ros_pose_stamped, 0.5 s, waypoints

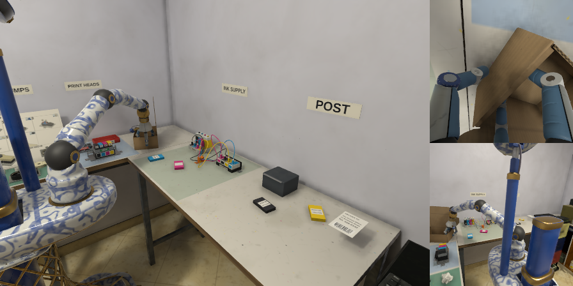R 551 436 49, 7 19 -98, 32 93 20, 46, tips 0 -31 147, 27 15 146, -27 15 146. Base. Camera 5 -1012 602, 57 74 -36, 80 -61 0
pose: {position: {x: 0.5505, y: 0.4356, z: 0.0493}, orientation: {x: 0.165, y: 0.981, z: 0.100, w: 0.018}}
gripper: {position: 0.0457}
thumb: {thumb_x: 0.0000, thumb_y: -0.0310, thumb_z: 0.1465}
index: {index_x: 0.0268, index_y: 0.0151, index_z: 0.1461}
middle: {middle_x: -0.0267, middle_y: 0.0154, middle_z: 0.1463}
base: {forward: 0.0000, left: 0.0000, turn_left: 0.000}

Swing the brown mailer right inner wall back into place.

pose: {position: {x: 0.5506, y: 0.4357, z: 0.0308}, orientation: {x: 0.165, y: 0.981, z: 0.101, w: 0.019}}
gripper: {position: 0.0460}
thumb: {thumb_x: 0.0000, thumb_y: -0.0314, thumb_z: 0.1465}
index: {index_x: 0.0269, index_y: 0.0151, index_z: 0.1460}
middle: {middle_x: -0.0268, middle_y: 0.0154, middle_z: 0.1463}
base: {forward: 0.0000, left: -0.0001, turn_left: 0.000}
